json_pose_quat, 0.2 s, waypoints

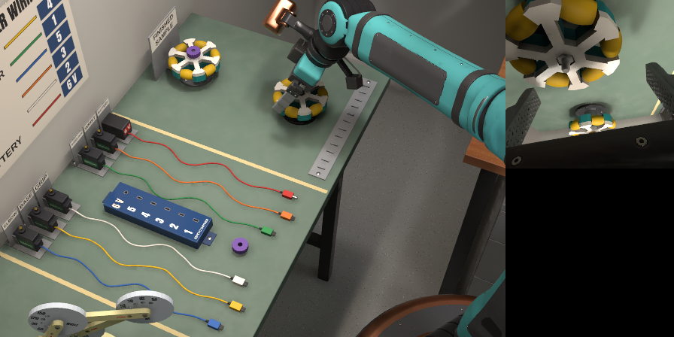R 595 -126 84, 45 13 -88, -29 96 0, 110. Camera -41 738 1164, 41 -47 -78, -78 -63 -2
{"arm": {"position": [0.595, -0.126, 0.084], "rotation": [0.239, -0.140, 0.960, 0.033], "gripper": 0.110}}

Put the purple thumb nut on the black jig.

{"arm": {"position": [0.573, -0.072, 0.087], "rotation": [0.245, -0.207, 0.946, 0.051]}}
